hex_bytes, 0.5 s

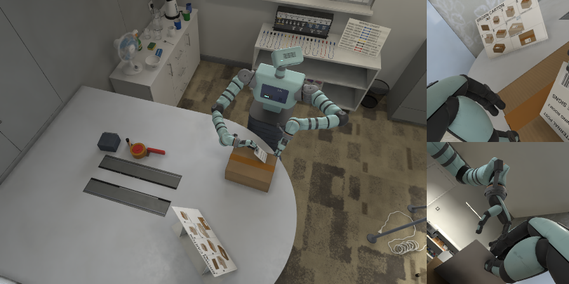R 247 1509 992, 75 60 -28, 56 -80 -20, 0, tips 13 35 103, 18 43 104, 3 44 105. L 365 1478 950, -24 97 1, 33 7 94, 32, tips 13 -17 104, 18 -62 106, 4 -62 105. Base. Camera 2758, -1 82 57, 100 2 0

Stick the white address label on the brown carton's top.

8055D47CD8D37FE80FFFF8127FE8018008008008008008009CF837B09800800800990800800800800800800800800800800800800
